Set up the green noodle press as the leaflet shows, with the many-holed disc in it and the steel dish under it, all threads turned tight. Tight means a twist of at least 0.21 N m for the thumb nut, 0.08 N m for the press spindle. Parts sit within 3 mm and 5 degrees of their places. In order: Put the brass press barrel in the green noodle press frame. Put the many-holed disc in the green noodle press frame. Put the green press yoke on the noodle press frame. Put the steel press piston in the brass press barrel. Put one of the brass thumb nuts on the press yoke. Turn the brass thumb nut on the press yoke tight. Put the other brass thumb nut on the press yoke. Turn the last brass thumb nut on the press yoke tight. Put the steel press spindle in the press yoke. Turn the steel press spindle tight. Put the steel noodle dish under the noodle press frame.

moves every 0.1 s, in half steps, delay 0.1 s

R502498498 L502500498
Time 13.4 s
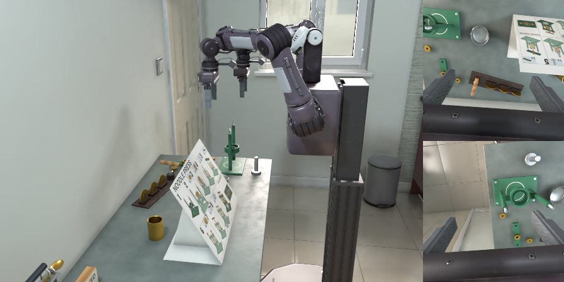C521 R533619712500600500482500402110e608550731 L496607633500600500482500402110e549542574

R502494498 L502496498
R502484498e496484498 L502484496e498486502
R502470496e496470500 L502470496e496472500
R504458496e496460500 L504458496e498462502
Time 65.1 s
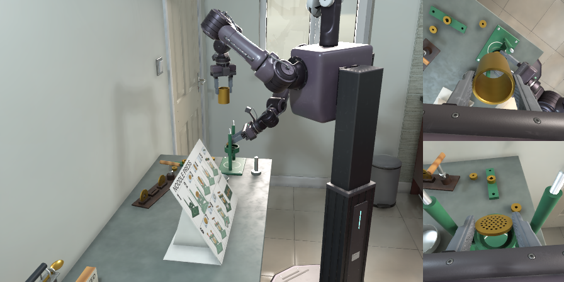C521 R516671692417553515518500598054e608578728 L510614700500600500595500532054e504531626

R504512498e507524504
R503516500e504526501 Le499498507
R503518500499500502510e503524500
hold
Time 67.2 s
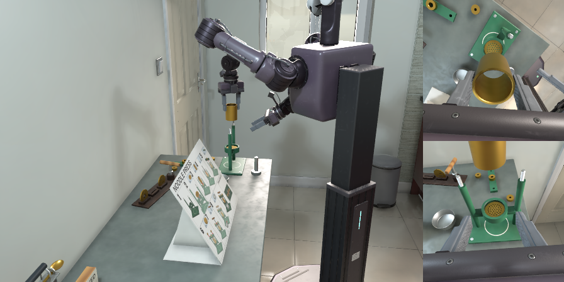C521 R545652687416553515518500598064e625565738 L518632691500600499595500532054e497538624

R532500495
R515500497
hold
hold
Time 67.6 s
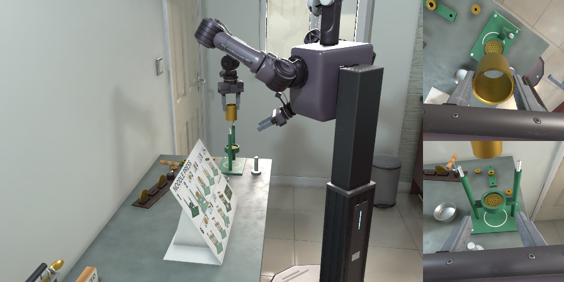C521 R549652687416553515518500598064e624562737 L518632691500600499595500532054e497538624

hold
hold
L504510498
L504528498
L504554498e486536517
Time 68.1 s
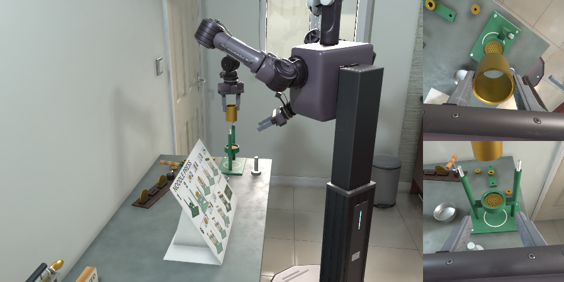C521 R549652686416553515518500598064e624562737 L518635691500600499595500532054e497539625

Re503496500 L504576498502500501500e482552524
L503586500e478564526
L503584500
L503578497
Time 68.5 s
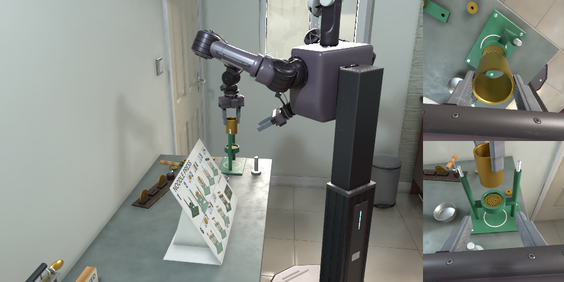C521 R549652687416553515518500598064e624561736 L518654691500600500595500532054e493552630

L504564498e489552520
L504544498e491546514
L503530497
L503520500
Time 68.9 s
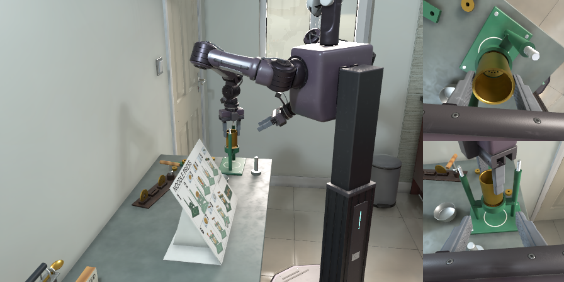C521 R549652687416553515518500598064e623561736 L518666691500600500595500532054e491560632

L503514500
L503506500
L503500500
hold
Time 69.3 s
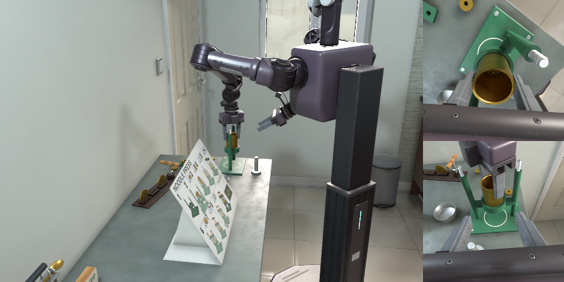C521 R549652686416553515518500598064e623561736 L518668691500600500595500531054e491561633

hold
L503500500500500500511
hold
hold
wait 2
